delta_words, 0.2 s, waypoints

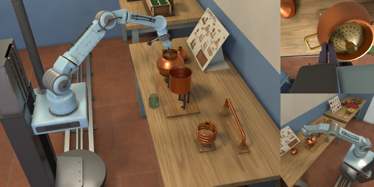R 114 977 1652, 25 97 6, 26 0 -97, 4. Base. Camera 1176, -3 62 78, 100 6 0

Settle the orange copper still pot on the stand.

R right 0 tipaway 0 close 3 B500500500
